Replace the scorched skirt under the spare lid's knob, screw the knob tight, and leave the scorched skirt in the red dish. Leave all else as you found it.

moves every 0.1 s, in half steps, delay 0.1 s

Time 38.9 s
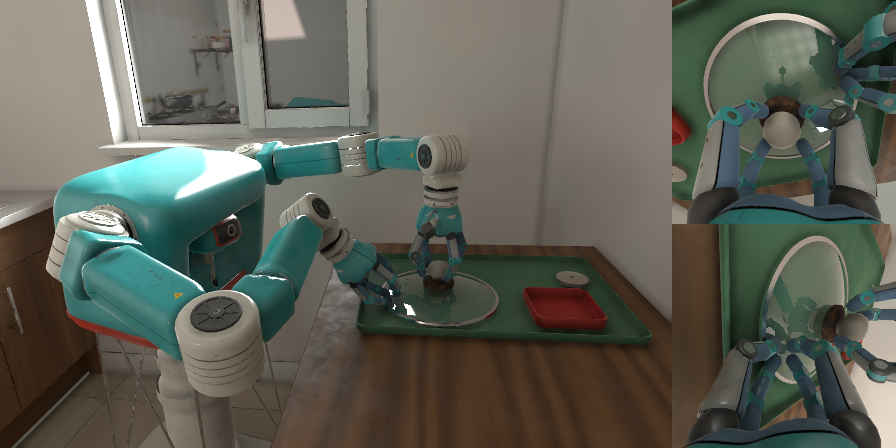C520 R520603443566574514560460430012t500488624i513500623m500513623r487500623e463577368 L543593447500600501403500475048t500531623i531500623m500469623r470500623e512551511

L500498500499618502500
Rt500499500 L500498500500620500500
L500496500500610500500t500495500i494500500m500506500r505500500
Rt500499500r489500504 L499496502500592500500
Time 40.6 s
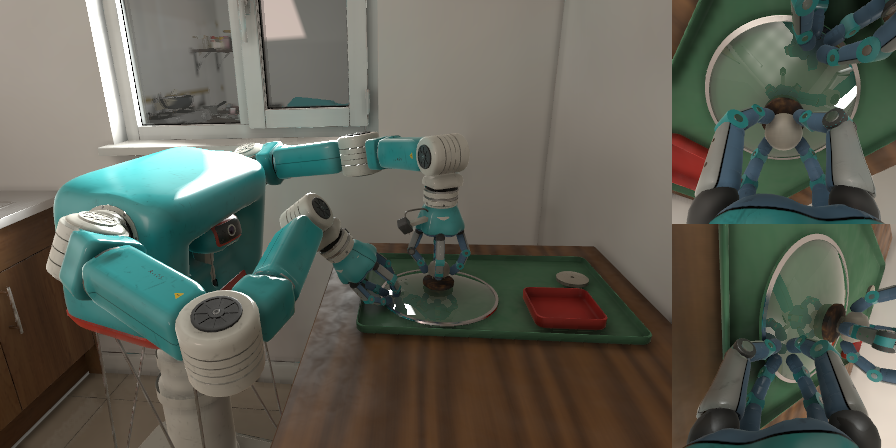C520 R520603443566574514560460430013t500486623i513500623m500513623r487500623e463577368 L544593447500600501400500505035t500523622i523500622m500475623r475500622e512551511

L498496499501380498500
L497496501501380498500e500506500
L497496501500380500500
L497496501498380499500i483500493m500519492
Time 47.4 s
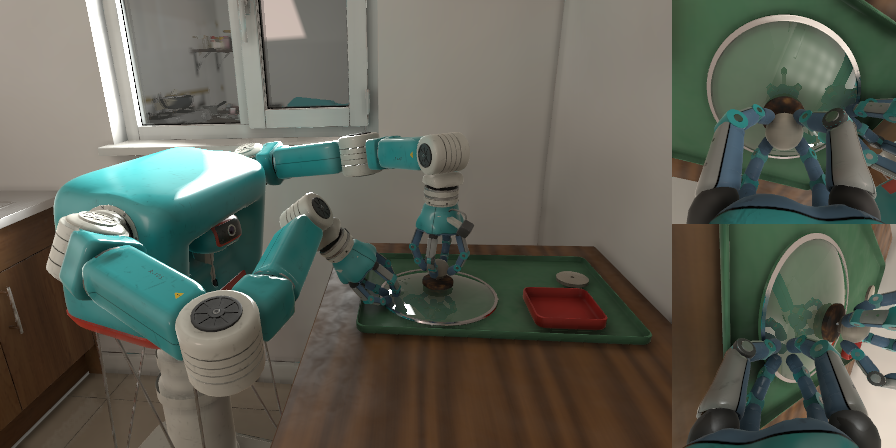C520 R520603443565574514560460430013t500486623i513500623m500513623r487500623e463577368 L544592448500600500457500409033t500523622i523500622m500476622r476500622e512551511

L500494500500476500500t500490496i485500494m499517493r517500493
L499490502t500491496i486500494m499516494r516500493
L497486501
L498488499
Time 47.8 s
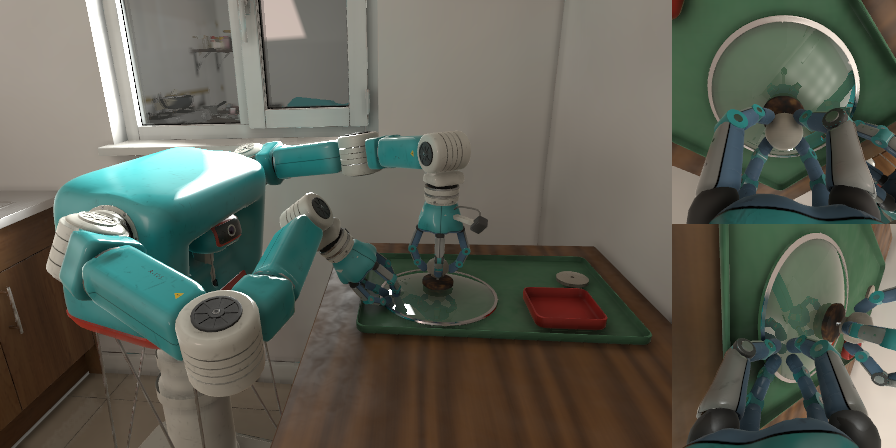C520 R520603443566574514560460430013t500486623i513500623m500513623r487500623e463577368 L544591447499600500480500402034t500523622i523500622m500476623r476500622e511550511

hold
hold
hold
R500498500 L494488513
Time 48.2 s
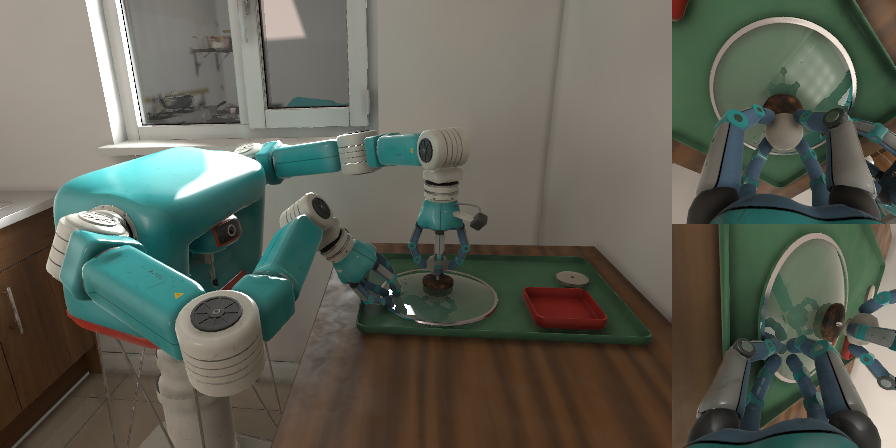C520 R520603443566574514560460430013t500486623i513500623m500513623r487500623e463577368 L543590447499600500480500402034t500523622i523500622m500476623r476500622e511550511

R497490501r488500505 L485482528
R497484501 L472484553
R496482500r492500503 L458494575
R492478497r496500501 L450496592t500490496i485500494m499518493r518500493
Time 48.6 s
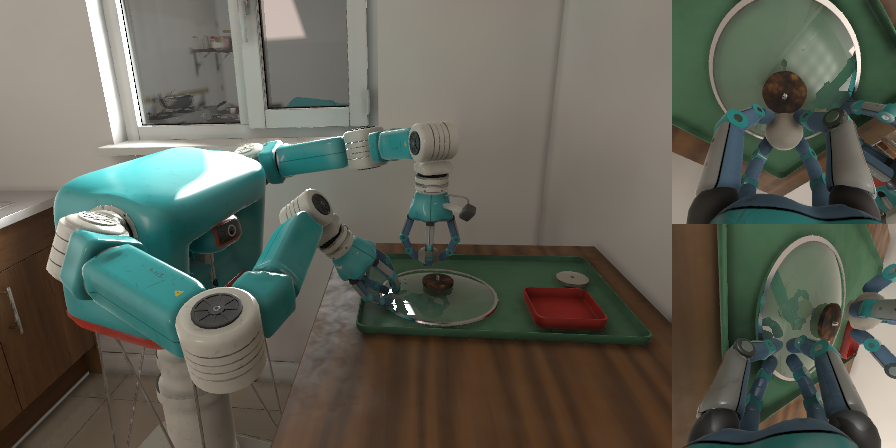C520 R519601443565575514560461430013t500486623i513500623m500513623r477500627e464575368 L538588458500600500480500402034t500523622i523500622m500476623r476500622e517549526

R487470499r505500498 L447498597t500488495i483500492m499520491r520500491e522492612
R480460497r510500496 L453500588t500486494i480500491m499522490r522500490e511484601
R476454497e499480497 L458506575t500486493i479500490m499523489r523500488e503496582
R473450495r506500497 L470520552m499523489
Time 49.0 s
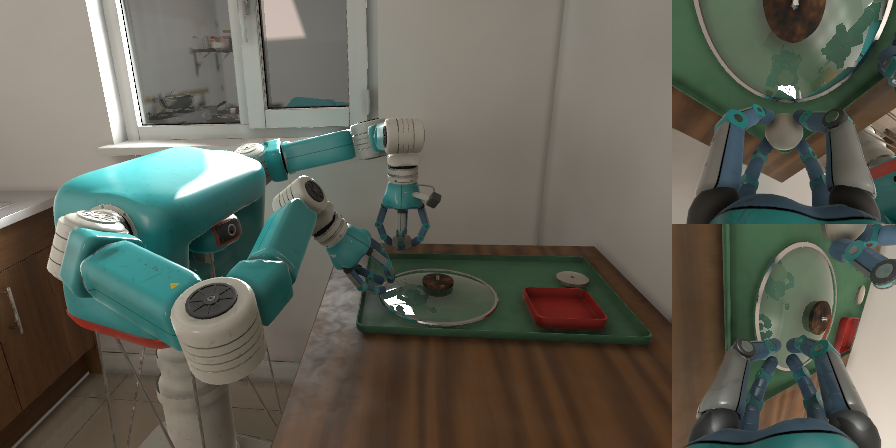C520 R517594442565574514560460430013t500486623i513500623m500513623r482500625e463572367 L529588474500600500480500402033t500523622i523500622m500476623r476500622e520548543

R474450496r503500499 L482534529t500488495i483500492m499520491r520500491
R477452495 L493540512t500491496i486500494m499516493r516500493
R479462496 L498540503m499516493
R485472498 L498534499m499516493
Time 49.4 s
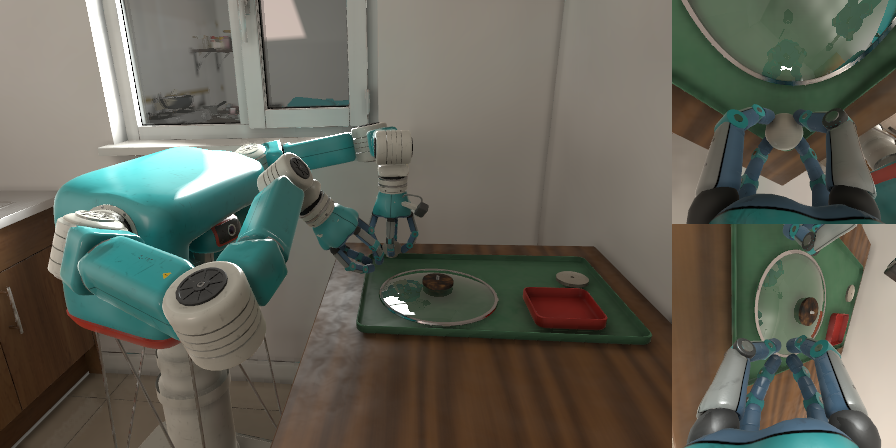C520 R511584441565574514560460430013t500486623i513500623m500513623r486500623e463565366 L526597480500600500480500402034t500523622i523500622m500476623r476500622e521552552

R489480498 L498526499m499516493
R494488499 L499518502m499516493
L497512501t500493497i490500496m499512495r513500495
Lt500498499i496500499m500504499r504500499
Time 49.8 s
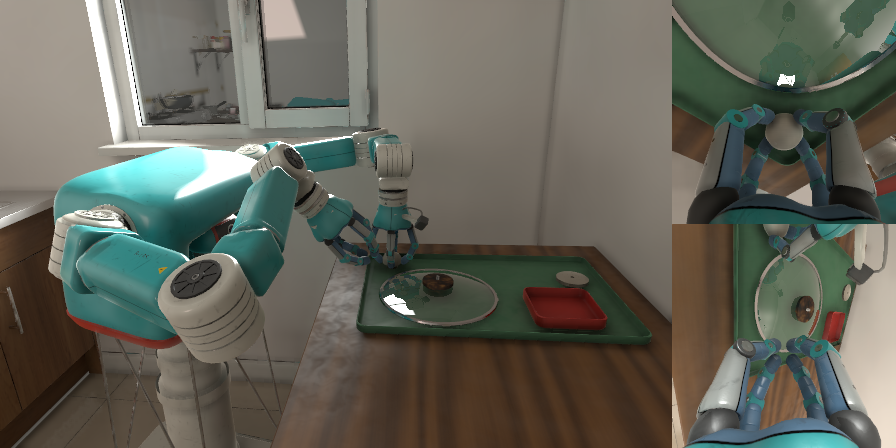C520 R510582441565575514560460431013t500486623i513500623m500513623r486500623e463564366 L526602480500600500480500402034t500523622i523500622m500476623r476500622e521555552

L498500499t500501500i501500500m500499500r499500500
R499498502 Lt500502500i502500500m500498500r498500500
Lt500503500i503500500m500497500r497500500
L499500502t500504500i504500500m500496500r496500500
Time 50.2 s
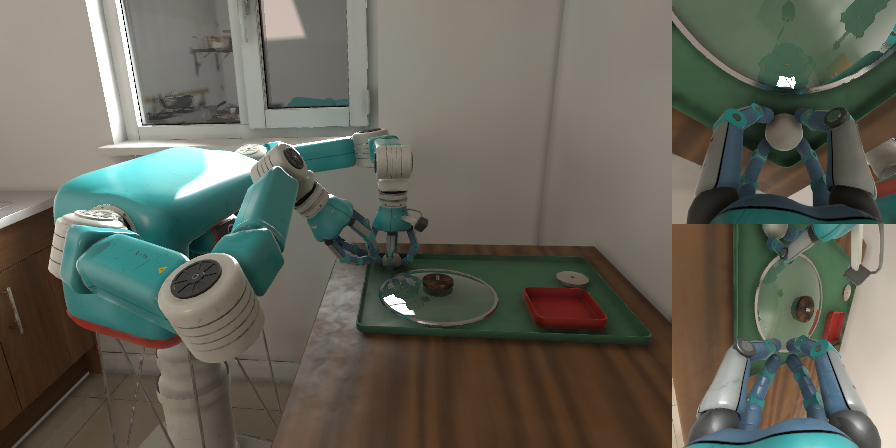C520 R510582441565575514560460431013t500486623i513500623m500513623r486500623e463564366 L526602480500600500480500402038t500525622i525500622m500473623r473500623e521555552

Lt500505500i506500500m500496500r495500500
Lt500504501
Lt500503501i504500501m500498500
Lt500502501
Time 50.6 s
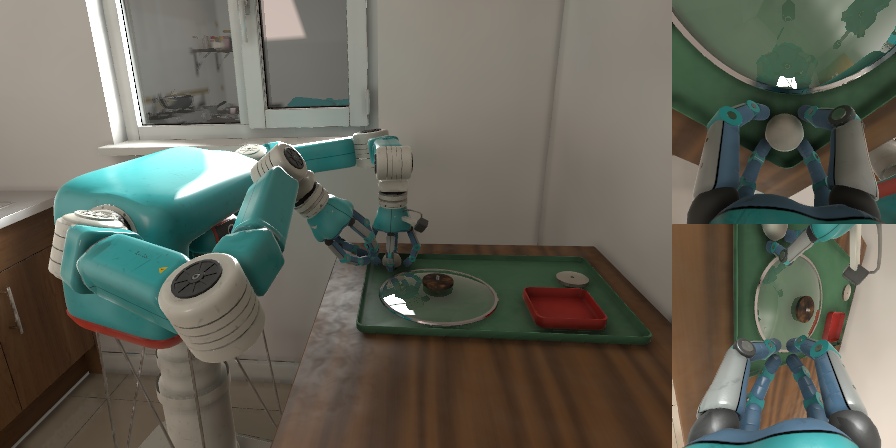C520 R510582441565575514560460430013t500486623i513500623m500513623r487500623e463564366 L526603480500600500480500402047t500530622i530500622m500469623r469500623e521555552

hold
Lt500501500
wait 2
L498478499
L498456499t500504500i504500500m500495500r496500501
L501440494t500510500i510500500m500490500r490500501
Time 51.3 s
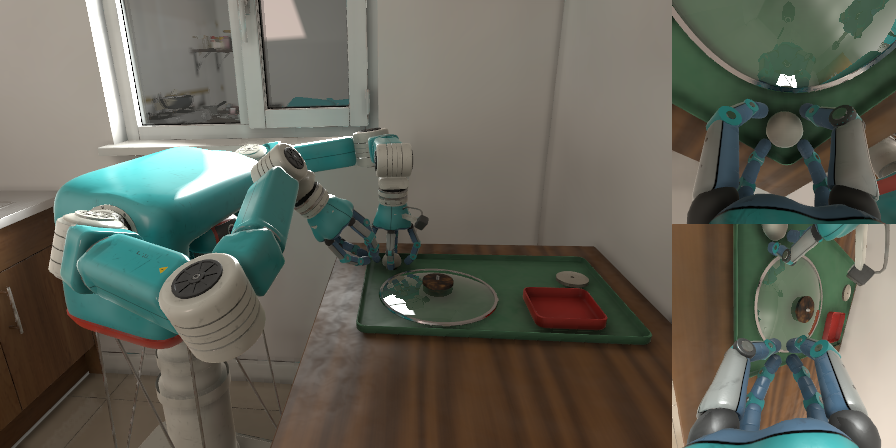C520 R510582441565575514560460431013t500486623i513500623m500513623r486500623e463564366 L526598480500600500480500402051t500532623i532500623m500468623r468500623e521553552

L507440485m500490500
L522456457r493500500
L535478428
L545492408501500498500
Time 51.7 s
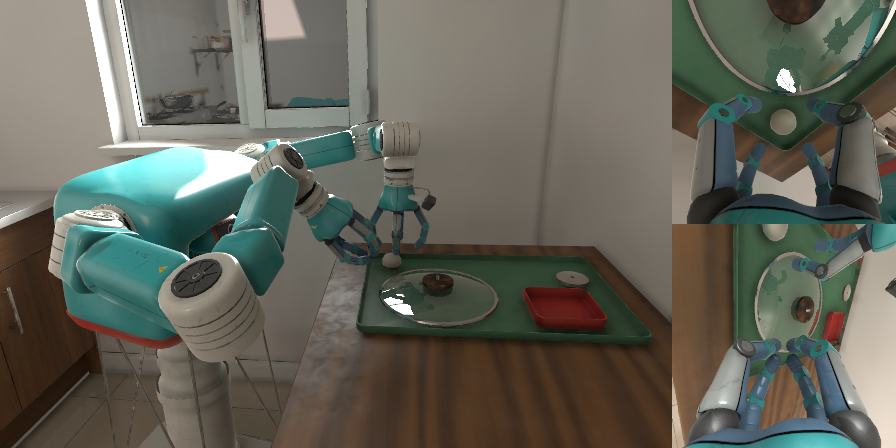C520 R510582441565575514560460431013t500486623i513500623m500513623r487500623e463564366 L531590471499600500480500402069t500541623i541500623m500459623r459500623e520549542

L549496401
L546496406
L542498418
L529504442
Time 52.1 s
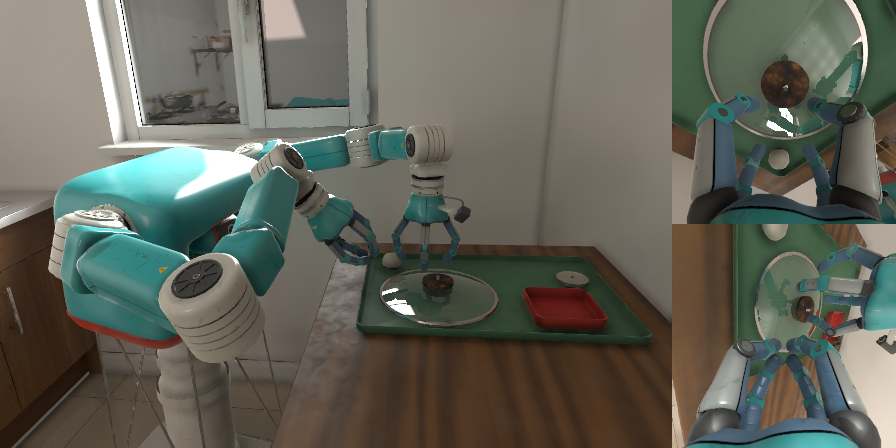C520 R510582441565575514560460430013t500486623i513500623m500513623r487500623e463564366 L541589451499600501480500402070t500541623i542500623m500458623r458500623e514548517

L514510469
L507508488
hold
hold
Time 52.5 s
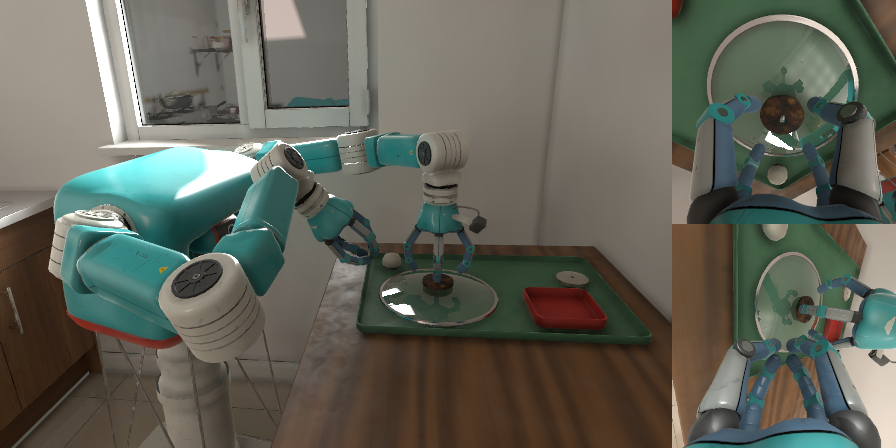C520 R510582441565575514560460431013t500486623i513500623m500513623r487500623e463564366 L543591447500600500480500402070t500541623i542500623m500458623r458500623e511549511

hold
hold
hold
L499510502
L498522503
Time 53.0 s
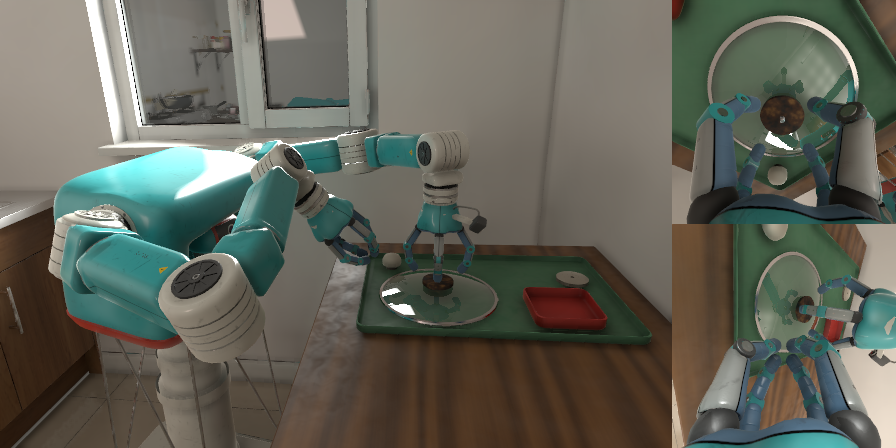C520 R510582441565575514560460431013t500486623i513500623m500513623r487500623e463564366 L543592447500600500480500402070t500541623i542500623m500458623r458500623e511550511

L498524503
L497518501t500496500i496500500m500504500r504500500
L498514499t500488500i488500500m500512500r512500500
L498514499m500512500r512500500
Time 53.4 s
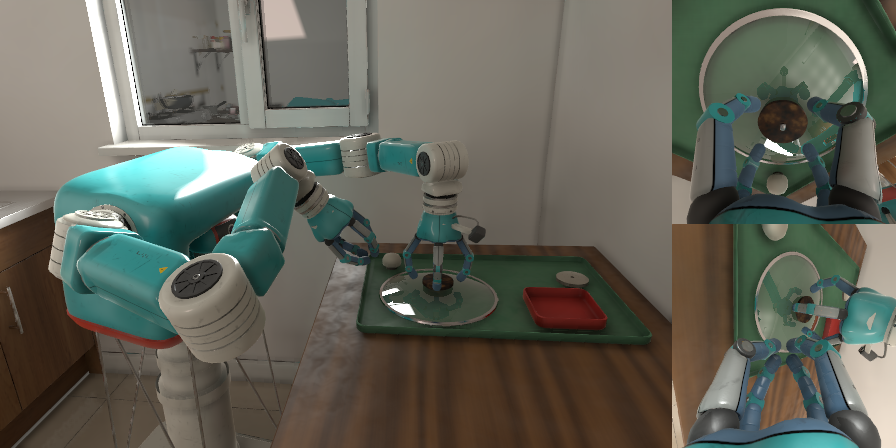C520 R510582441565575514560460430013t500486623i513500623m500513623r487500623e463564366 L543596448500600500480500402069t500541623i541500623m500459623r459500623e512552512

Lt500496499i494500499m500506499r506500499
Lt500493498i489500497m500512497r511500497
L499500502t500489496i482500494m500518494r516500494
Lr516500495
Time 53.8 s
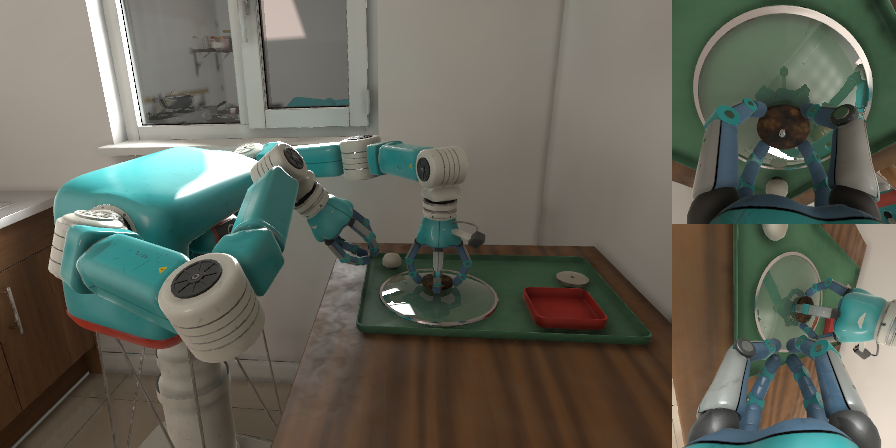C520 R510582441565575514560460430013t500486623i513500623m500513623r487500623e463564366 L543598447500600500480500402052t500532623i533500623m500467623r468500623e513553512

hold
Li484500495m500516495
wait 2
L497488501
L497476501
L498468499
L497466501
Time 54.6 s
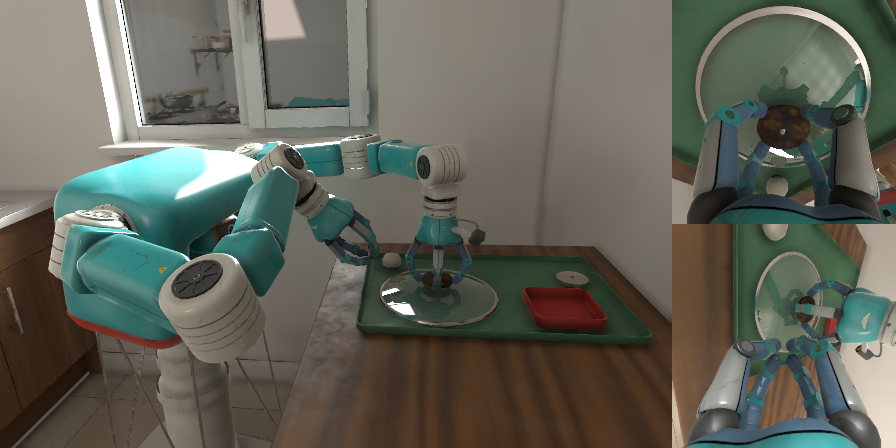C520 R510582441565575514560460430013t500486623i513500623m500513623r487500623e463564366 L543596447500600500480500402051t500532622i533500623m500467623r468500623e512552512

L497466501
L500468500
hold
L497492501
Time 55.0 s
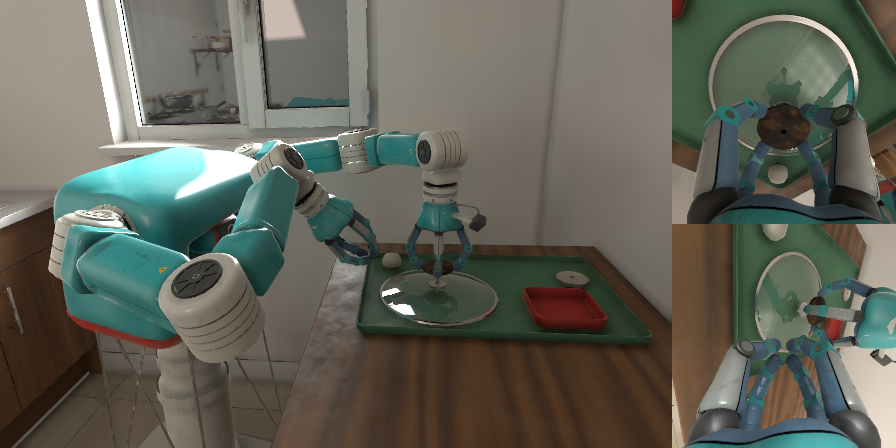C520 R510582441565575514560460431013t500486623i513500623m500513623r487500623e463564366 L543590447500600500480500402051t500532622i533500623m500467623r468500623e511548511

hold
L499496502
L499496502498498499500
hold
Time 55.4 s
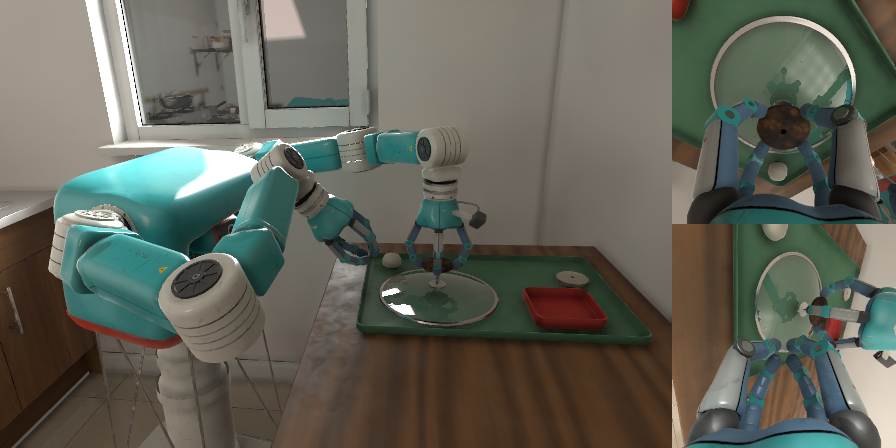C520 R510582441565575514560460431013t500486623i513500623m500513623r487500623e463564366 L543590447500600500480500402051t500532622i533500623m500467623r468500623e511548511

L501498503 B500500499
R497496498 L501498503 B500500497
R496496495 B499500495
R496498495500502500500 L498496503 B499500493
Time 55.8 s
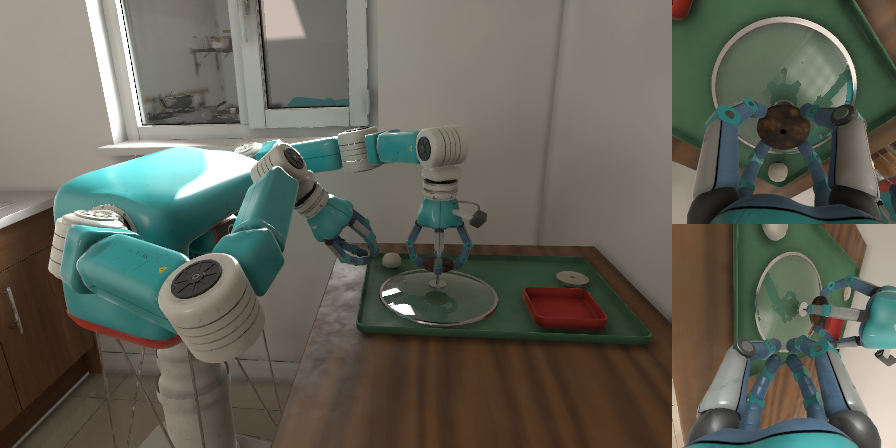C520 R510582441565575514560460430013t500486623i513500623m500513623r487500623e463564366 L544590448500600499480500402051t500532622i533500623m500467623r468500623e512548512

R493496496 L498496503 B500500492
R496498495 L503496507500498500500 B500500491
R497498493 L505498510 B499499490
L503496514500496500500 B499499490
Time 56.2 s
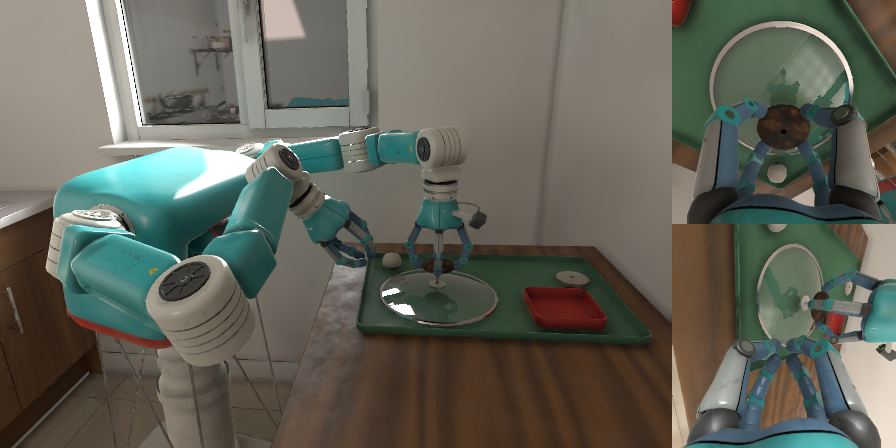C520 R508582437565575512558460429013t500486623i513500623m500513623r487500623e458564364 L543590446500600500479500402051t500532622i533500623m500467623r468500623e513548511

R497496498500502500500 L504496517500496500500 B499498489
R498498496 L506498518500496500500 B499498488
R495498497 L506498518500496500500 B498497487
R495496497 L507496519500496500500 B498497487
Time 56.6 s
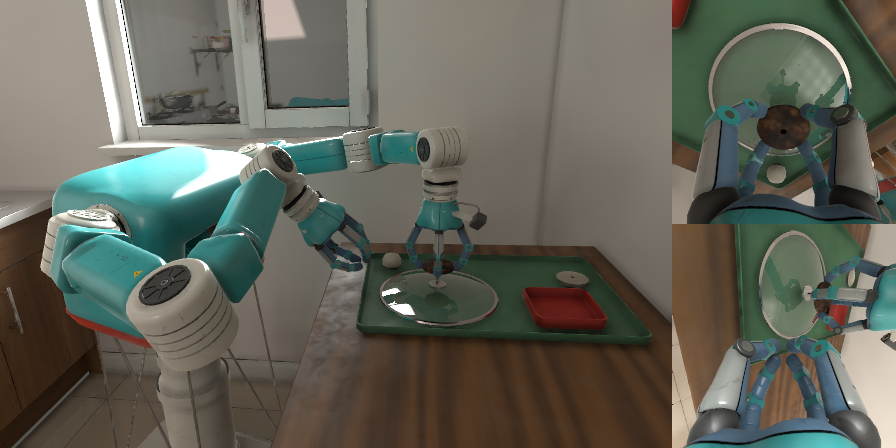C520 R506582434566575509555461426013t500486623i513500623m500513623r487500623e455564363 L543590446500600500478500402051t500532622i533500623m500467623r468500623e514548512

R495496497 L506498520500496500500 B498496485
R496498495 L508498521500494500500 B498496484
R494498494500502500500 L507496523500494500500 B498495483
R494496494 L509494524500494500500 B499495481
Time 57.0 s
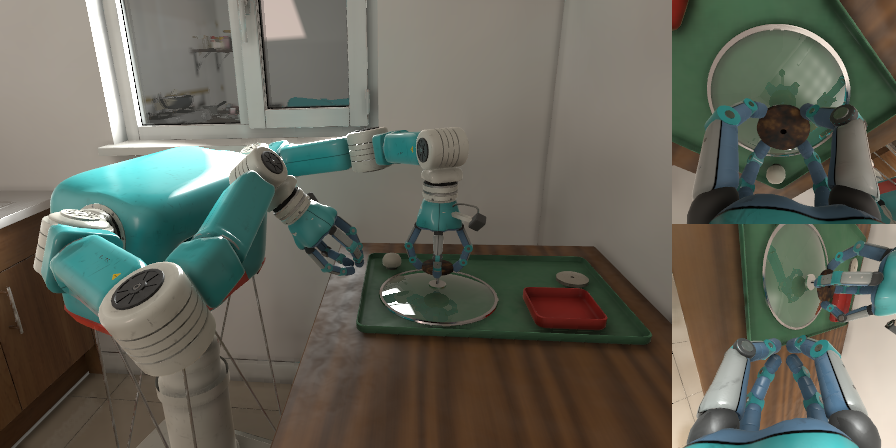C520 R502582430566575506552461424013t500486623i513500623m500513623r487500623e447564360 L543590445500600499478500402051t500532622i533500623m500467623r468500623e518548512

R495498492 L510498525500494500500 B499494480
R495498492 L511498528500494500500 B498493481
R495496497 L511498532500494500500 B498492479
R495496497500502500500 L509496531500492500500 B499492476
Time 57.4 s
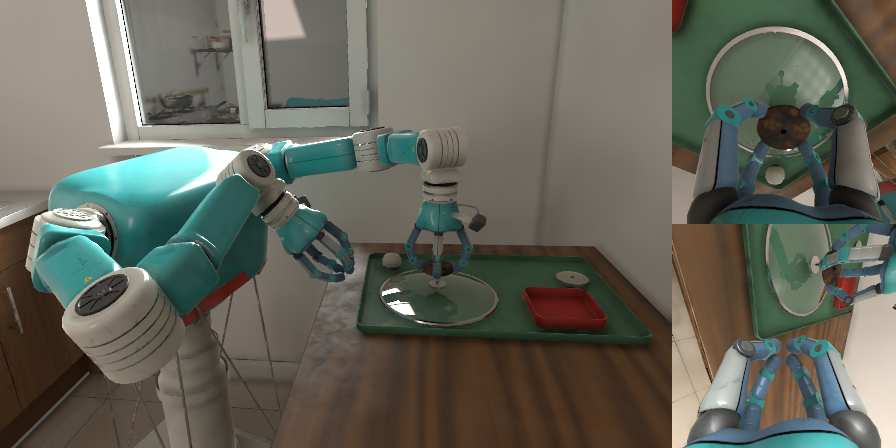C520 R498582425566575503547461421013t500486623i513500623m500513623r487500623e438564358 L542590445500600499478499402051t500532622i533500623m500467623r468500623e521548514

R495498492 L512498526500492500500 B499491475
R494498494 L513498529500492500500 B499490476
R492496497 L513496536500492500500 B500489475
R493496496 L513496536500492500500 B500488473
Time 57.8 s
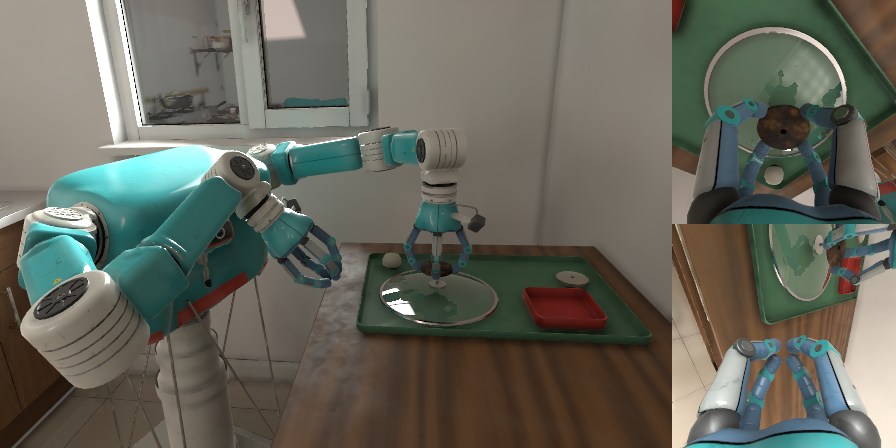C520 R493582420566575498542461418013t500486623i513500623m500513623r487500623e430564357 L542590444500600499477499403051t500532622i533500623m500467623r468500623e523549514

R495498492500502500500 L514498534500492500500 B500487474
R495498497 L514496539500492500500i484501495m501516495r515501496 B500486472
R493496496 L513496536500492500500i484501495m501516495r515501496 B501485471
R494498494 L515498537502492501500i484501495m501516495r515501496 B501484471
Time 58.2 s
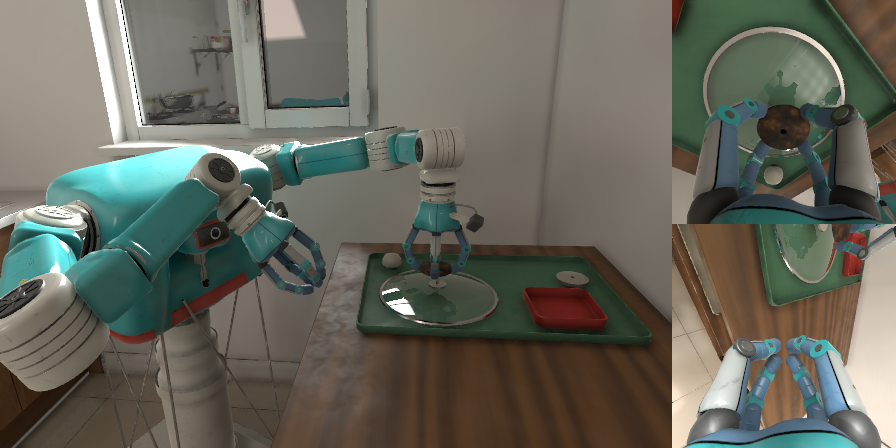C520 R485582413566575493535461415013t500486623i513500623m500513623r487500623e417564356 L541589444500600499477499403051t500532622i533500623m500467623r468500623e529549514

L514496539502490501500i484501495m501516495r515501495 B501483472
R498498499 L517496546500490500500i484501495m501516495r515501495 B500482473
R496496500 L517496546498490499500i484501495m501516495r515501495 B500481472
R495496497 L515496544500490500500i484501495m501516495r515501496 B500480470
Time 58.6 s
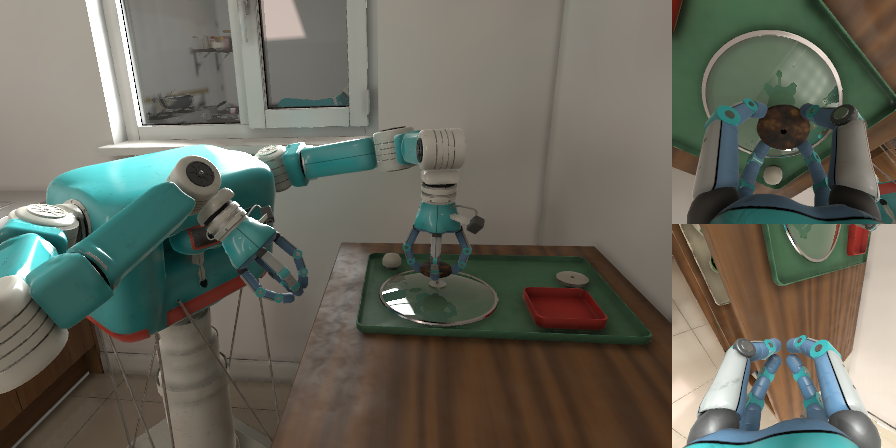C520 R480582408565575489530461413013t500486623i513500623m500513623r487500623e409564356 L541590443500600500476500403051t500532622i533500623m500467623r468500623e532549514

R493496493 L514496539500490500500i484501495m501516495r515501496 B500479469
R493498496 L517498541500490500500i484501495m501516495r515501496 B500478471
R494498499 L517498546500490500500i484501495m501516495r515501495 B500477470
L517496546501490498500i484501495m502516495r515501495 B499476471
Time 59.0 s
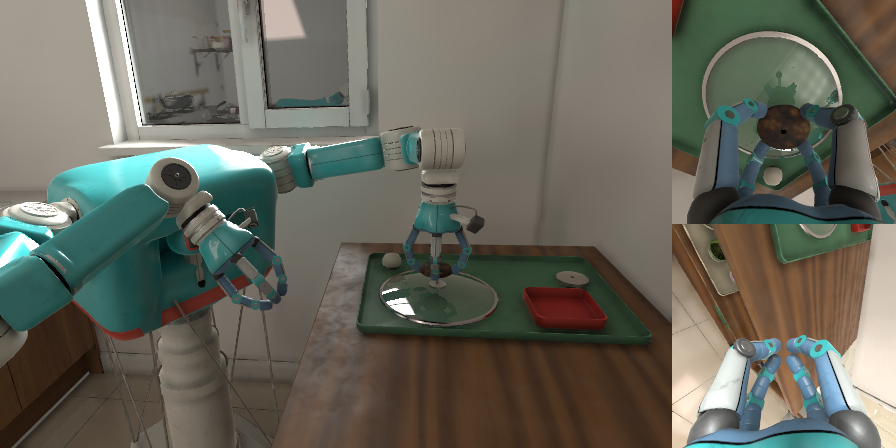C520 R472582403564575483523461411013t500486623i513500623m500513623r487500623e396564357 L541589442500600499476499403051t500532622i533500623m500467623r468500623e536549514

R497496498 L517496546500490500500i484501495m502516495r515501495 B499475471
R496496500 L514496546500490500500i484501495m502516495r515501495 B499474468
R491498495500502500500 L514498539502490501500i484501495m502516495r515501495 B499473470
L516498543502490501500i484501495m502516495r515501495 B499472471
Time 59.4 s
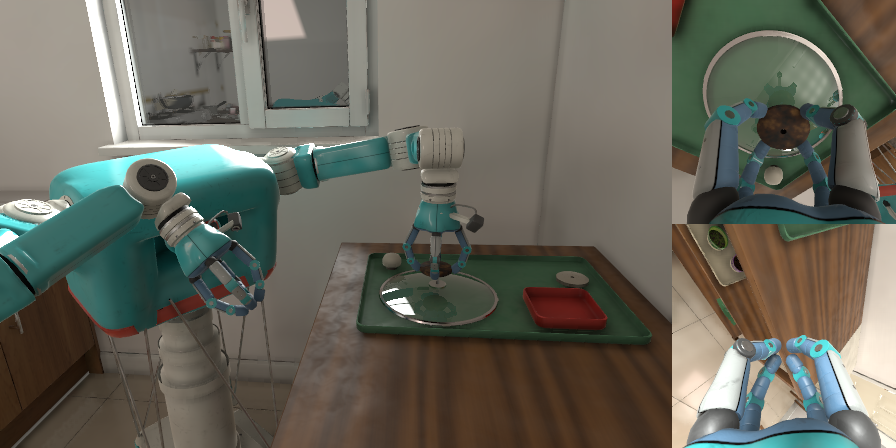C520 R464582399563575479516461409013t500486623i513500623m500513623r487500623e385564359 L541589443500600499476499403051t500532622i533500623m500467623r468500623e540549514

R496496500 L514494546500490500500i484501495m502516495r515501495 B499471470
R497496498 L515496544500490500500i484501495m502516495r515502495 B499470472
R498498499500498500500 L518498544500490500500i484502495m502516495r515502495 B499469472
R497496501 L515498544500490500500i484502495m502516495r515502495 B499468472
